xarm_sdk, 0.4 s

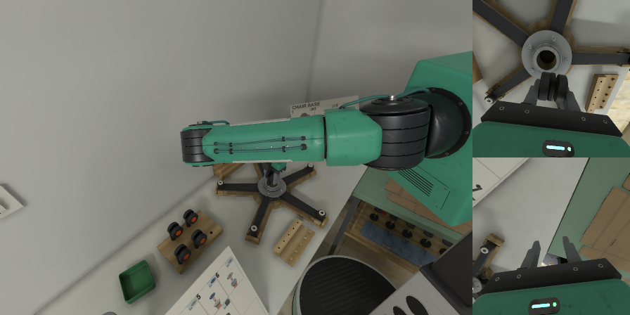R 453 -207 167, 0 0 -100, -45 -89 1, 47. L 444 298 145, -2 4 -100, -93 -37 1, 42. Base. Camera -168 610 852, 74 -19 -65, -30 -95 -5
right.set_servo_cartesian([452.6, -207.0, 166.8, 179.7, 0.1, -27.0])
right.set_gripper_position(365)
left.set_servo_cartesian([444.2, 297.9, 144.7, 179.6, 2.7, -68.1])
left.set_gripper_position(328)
base.move(0.0, 0.0, 0.0)

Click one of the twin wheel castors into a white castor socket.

right.set_servo_cartesian([452.4, -207.0, 166.9, 179.7, 0.0, -27.0])
left.set_servo_cartesian([482.0, 179.1, 145.2, 179.9, 1.5, -72.2])
left.set_gripper_position(253)
